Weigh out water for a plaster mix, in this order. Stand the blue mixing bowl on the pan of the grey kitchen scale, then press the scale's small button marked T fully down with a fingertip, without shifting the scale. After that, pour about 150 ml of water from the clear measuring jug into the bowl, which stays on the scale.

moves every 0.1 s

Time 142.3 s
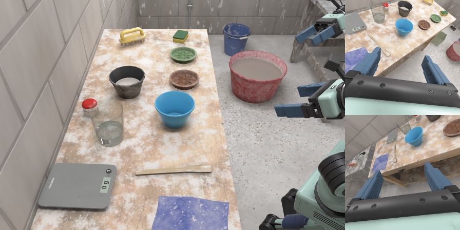C542 R615630492416545470490541591094e723613464 L571620398445557561573497568094e667615390

hold
R500497500e498496497 L500497500
R499489500e494486493 L499490501e500491499
R499479501e491475489 L499480501e499482500
R498470502e489467487 L498470501e498475501
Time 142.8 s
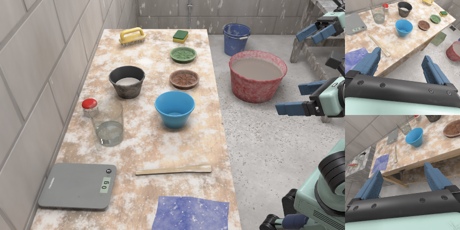C542 R615628492416545470490541591094e722610463 L571618398445557561573497568094e667613390

R498465502501500500500e489464487 L498465502501500501500e496472503
R498465502e489465488 L499465501e495472505
R500471500e491468488 L500471500500500500500e495474508
R501481499499500500500e492474489 L501480499e495479509
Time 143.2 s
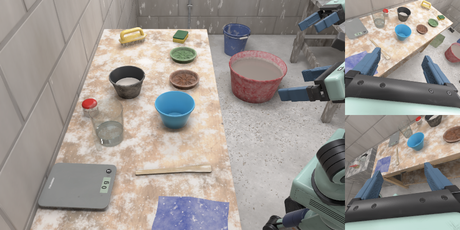C542 R614617492416545471490540591094e719599459 L571608398444556562573497568094e666605391

R501491498e494484491 L501490499
R501498499
hold
L503499497500500500500
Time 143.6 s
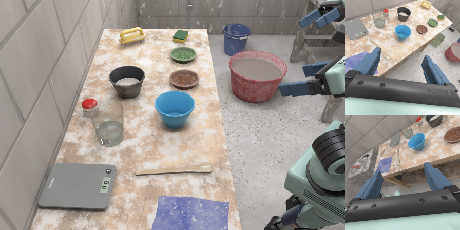C542 R614616492416545470490541591094e717595457 L571605398445557561573497568094e665601393

L502499498
hold
hold
L495505507500502500500
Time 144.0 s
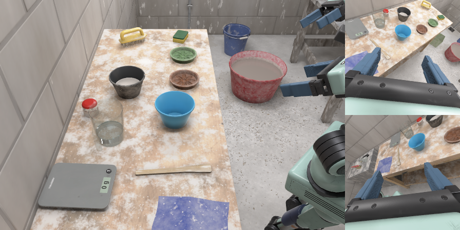C542 R614615492416545470490541591094e717595457 L571605398445557561573497568094e665601393

L492512512499504501500
L484522523498508502500
L477531532498511503500
L472538540497514503500
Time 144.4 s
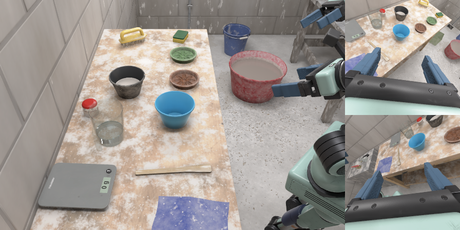C542 R615615492416545470490541591094e717595457 L568610403448557564577499564094e664601392

L469543545497516503500
L468545547497517504500
L467547548497517504496
L467547549497517504500
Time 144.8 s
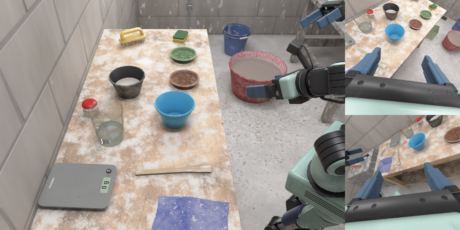C542 R615615492416545470490541591094e717595457 L558623417457557570587504550090e657597386

L467547549497517504497
L466547549496517504500
L466547549496517504496
L466547549497517504500
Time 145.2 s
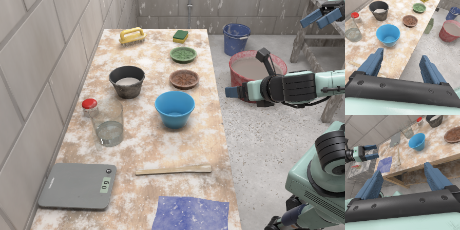C542 R615615492416545470490541591094e717595457 L548637431468559574594509533083e641592380

L466548549497517504496
L466548549497517505500
L466547549497517505494
L466547549497517505500
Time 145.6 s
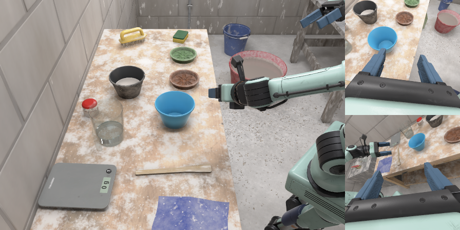C542 R615615492416545470490541591094e717595457 L538652446479560577598514516073e617589379

L466547549497517504494
L466547549496517504500
L465547548497517504495
L468544544497516504500
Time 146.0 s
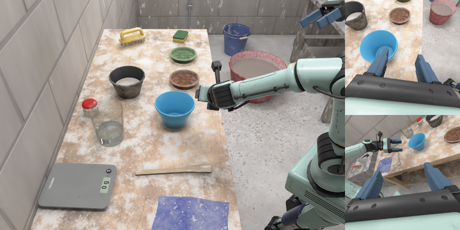C542 R615615492416545470490541591094e717595457 L529665461491562578598518497062e592593384

L471540539497514504500
L477531531498511503500
L483522523499508503500
L489513514
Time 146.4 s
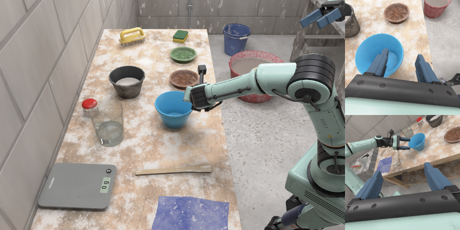C542 R615615492416545470490541591094e717595457 L521676471499564577597520484062e575600391

L495507507500502501497
L498503503500501501497
L499501501500500500500
hold
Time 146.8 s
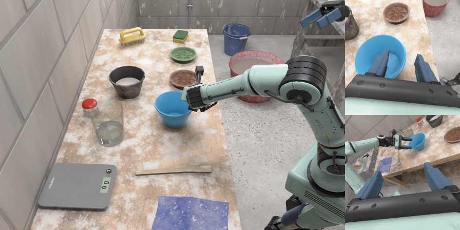C542 R615615492416545470490541591094e717595457 L520678473500564577596522482059e573601392

hold
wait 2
L501509504500500500489
L501520509500500500480
L501533516
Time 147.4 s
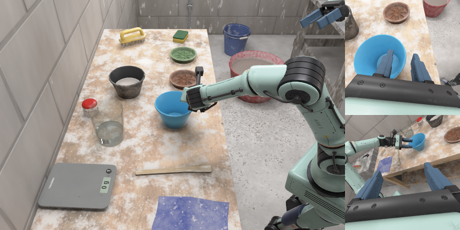C542 R615615492416545470490541591094e717595457 L520680474500564577596521482039e572602393

L501540520500500500497
L501539519
L501533516
L500521510
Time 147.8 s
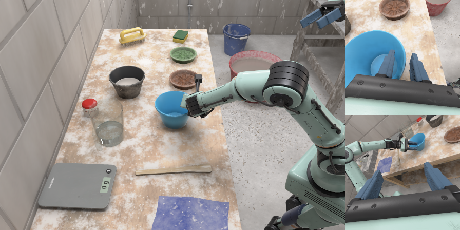C542 R615615492416545470490541591094e717595457 L520691480501564577596521482036e565607396

hold
hold
L500501501500500500464
hold
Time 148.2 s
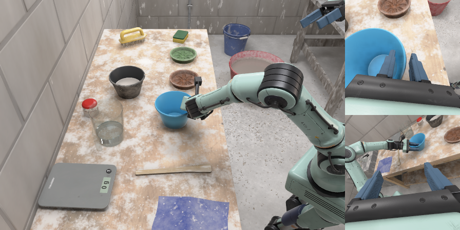C542 R615615492416545470490541591094e717595457 L520694481500564577596521482018e563609397

hold
hold
hold
hold
L501494500
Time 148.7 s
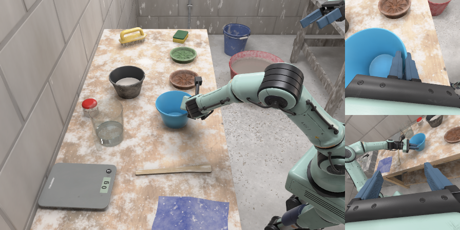C542 R615615492416545470490541591094e717595457 L520694481500564577596522482009e563609397

L501485500
L500473500
L500463500
L499461500
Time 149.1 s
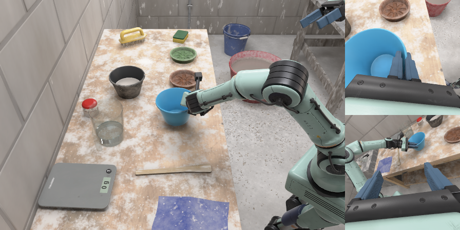C542 R615615492416545470490541591094e717595457 L520688481501564577596521482009e566606397

L500464500
L500474500
hold
hold
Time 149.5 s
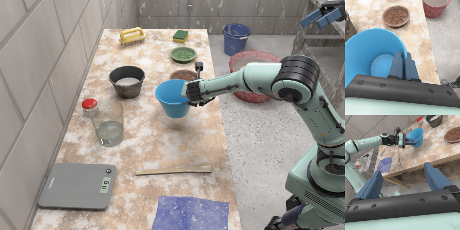C542 R615615492416545470490541591094e717595457 L520679481501564577596521482009e570603396

hold
hold
hold
L497499491500497501500
L494498481500493501500
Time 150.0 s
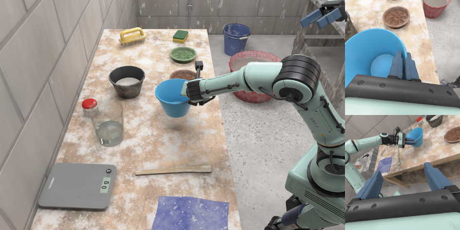C542 R615615492416545470490541591094e717595457 L520678481500564577596521482009e571603396

L490497464500487500500
L486496451500482500500
R500500500 L480495441500478500500
L474495436500475500500
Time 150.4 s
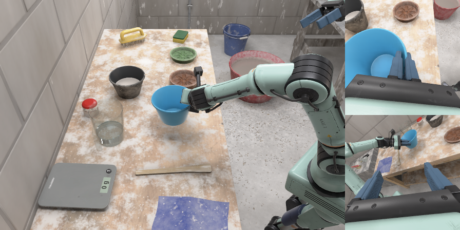C542 R615615492416545470490541591094e717595457 L516677469488564576598521497009e577599390

L466496435499474500500
L459497436499474500500
L451499439499473500500
L445500442500473500500
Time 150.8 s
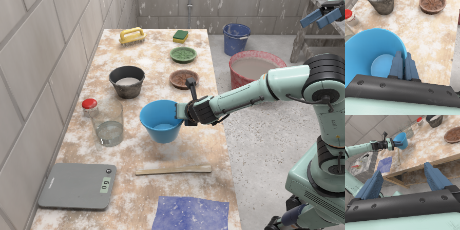C542 R615615492416545470490541591094e717595457 L505676450469565569595521523009e581597386

L439501447500474501500
L434502451500475501500
L430503456500475501500
L428504460500476501500
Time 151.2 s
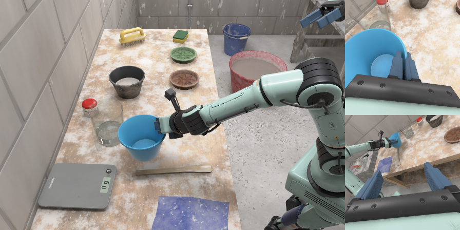C542 R615615492416545470490541591094e717595457 L486677435451565559585521547009e577599386

L426504465500477500500
L425505469500479500500
L423505473500479501500
L423506476500480501500
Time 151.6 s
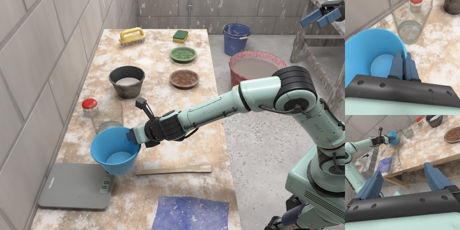C542 R615615492416545470490541591094e717595457 L463678424440565546572521566009e566607390

L422506479500481501500
L423507481499482501500
L427506485499484501500
L434506487499485501500
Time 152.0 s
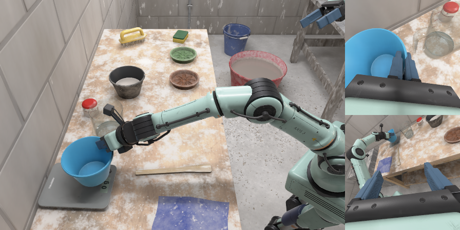C542 R615615492416545470490541591094e717595457 L440680418432565534558521578009e552622398

L448504492500488501500
L463503495500491501500
L478502499
hold
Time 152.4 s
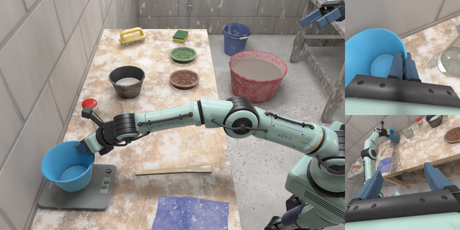C542 R615615492416545470490541591094e717595457 L426682416428565526549521584009e543639403

hold
hold
hold
hold
L500509500
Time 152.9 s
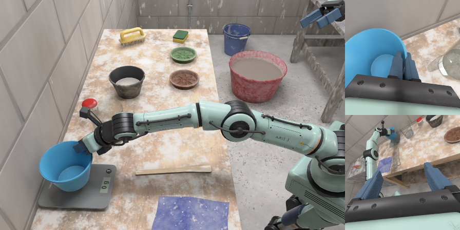C542 R615615492416545470490541591094e717595457 L425682416428564525549521585009e542641403

L500518500
L500524499
L500523499499500500527
L500516500
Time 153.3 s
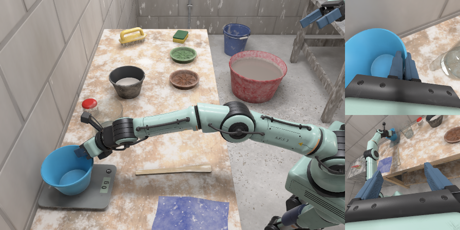C542 R615615492416545470490541591094e717595457 L425687416428564525549521585020e542642403

hold
L500504501500500500500
hold
L500501500
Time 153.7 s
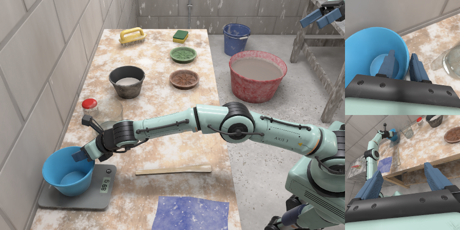C542 R615615492416545470490541591094e717595457 L425690416428564525549522585036e542643403

hold
hold
L505492498
L511482496500500500497
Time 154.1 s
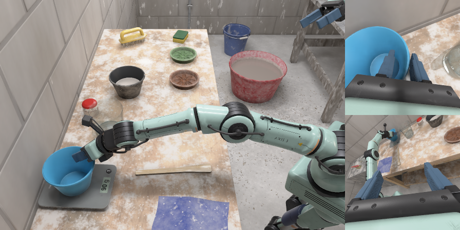C542 R615615492416545470490541591094e717595457 L425689415428565525549522585034e542642403

L521467494501499498500
L531460493501496496491
L539465493502492491500
L543477494503487486490
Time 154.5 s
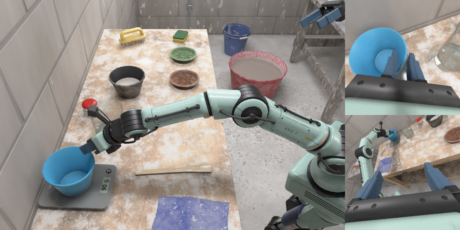C542 R615615492416545470490541591094e717595457 L434678414430567523546519587013e548628403

L543492496504484482500
L542503497505482480493
L539514497505481480500
L536525497505481480495
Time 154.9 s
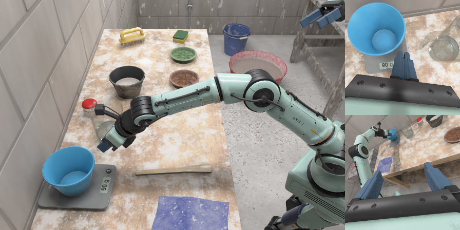C542 R615615492416545470490541591094e717595457 L447679413440579515532506594000e555619408

L526539497504484483500
L515548497502488487500
L506547497501493492500
L500538497
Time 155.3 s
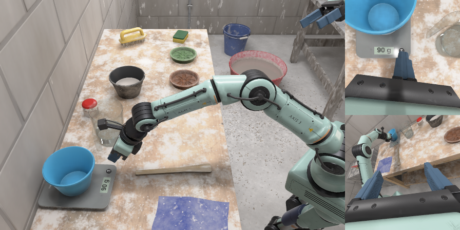C542 R615615492416545470490541591094e717595457 L452692412450586510521501598000e554622411

L499523498
L499512499
hold
hold
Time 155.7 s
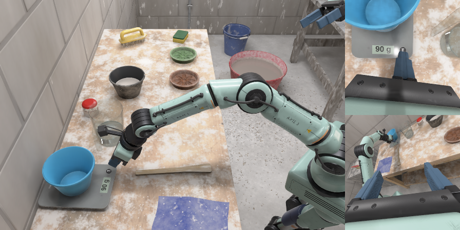C542 R615615492416545470490541591094e717595457 L451696411451586510520500598000e552624412

hold
hold
L492505502
L484511503
L479520505
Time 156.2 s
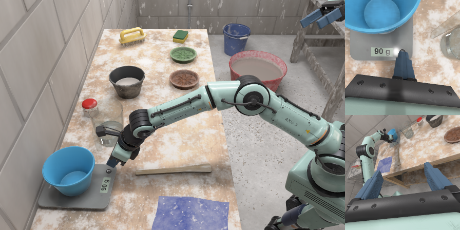C542 R615615492416545470490541591094e717595457 L449698412451586510520500598000e551626412

L479525505
L485525504
L491521502
L496516500
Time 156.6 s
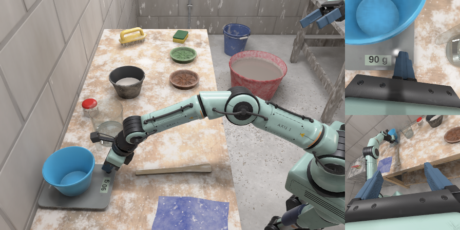C542 R615615492416545470490541591094e717595457 L444705413451587510520500598000e546635412

L499511500
L500507500
hold
hold
L501497500
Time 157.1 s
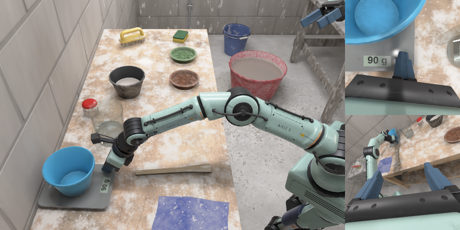C542 R615615492416545470490541591094e717595457 L444706413450586510520500598000e546636412

L503486499
L512472497500500502500
L522459495499500505510
L525459495499500512508
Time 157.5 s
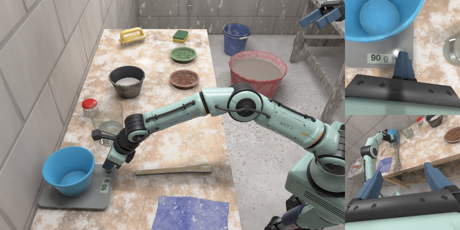C542 R614615492416545470490541591094e717595457 L446700412449585510520501598000e549630412

L522467495498500519510
L515478495498500524500
L511486496497500526503
L508489496496500525500
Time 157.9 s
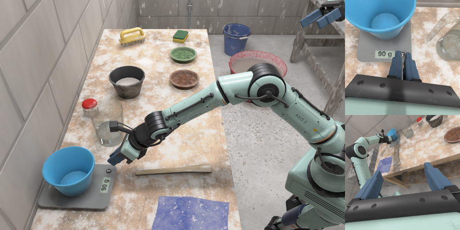C542 R615615492416545470490541591094e717595457 L452691411432573509519506598010e558614407

L507489496496500524507e511485450
L506487497496500524500e507493453
L505485499497500526505
L505484502498501528500
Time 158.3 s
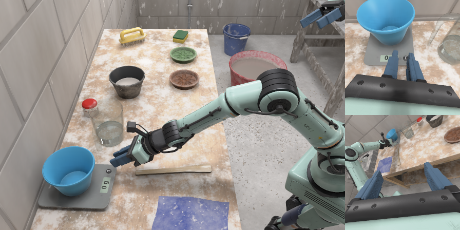C542 R615615492416545470490541591094e717595457 L454689409416554506516515598022e561611393

L505485504499501529504
L504487507500502529500
L503490511502503528504
L500496519505505526500
